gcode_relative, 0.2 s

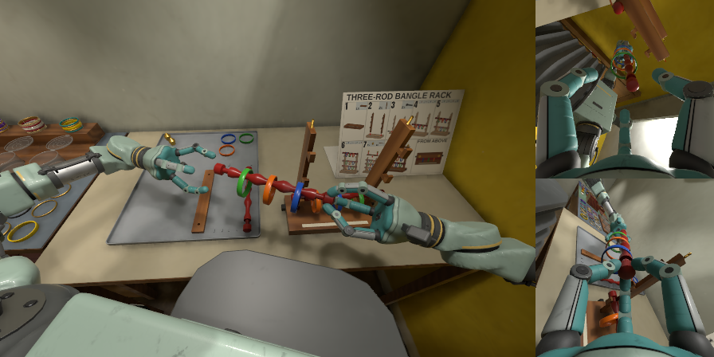R 344 -61 237, 15 99 4, 95 -15 26, 19, tips 0 -14 146, 16 10 146, -16 10 145. L 389 246 210, -9 -100 0, 98 -9 19, 86, tips 0 51 147, 44 -25 147, -44 -26 147. Base. Head 12 48. Camera 102 17 552, 65 14 -75, 21 -98 0

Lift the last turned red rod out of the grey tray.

T1 G91 G1 X2.9 Y-8.4 Z-0.4 A-0.2 B0.2 C1.0 S3.9
T2 G91 G1 X0.0 Y0.0 Z0.0 A0.0 B0.0 C0.0 S86.0
